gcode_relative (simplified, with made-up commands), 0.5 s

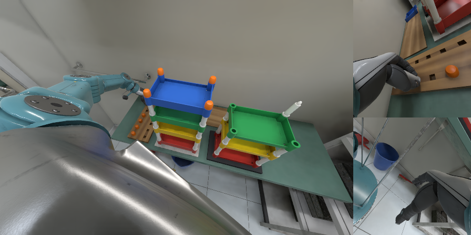R 129 -223 600, 4 -4 -100, 92 38 2, 96, tips 15 -12 123, 21 106 124, 4 106 125. L 422 544 860, 1 -1 -100, -74 68 -2, 12, tips 15 -32 124, 21 -59 125, 4 -59 125. Base. Head 38 53. Camera 95 46 1459, 47 37 -80, 62 -79 0

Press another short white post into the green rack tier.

T2 G91 G1 X28.3 Y-24.6 Z40.9 A-0.8 B0.3 C-1.3 S0.0
T2 M100 (thumb) -0.8 -0.7 -0.5
T2 M100 (index) -0.1 1.7 -0.4
T2 M100 (middle) 0.0 1.2 -0.8
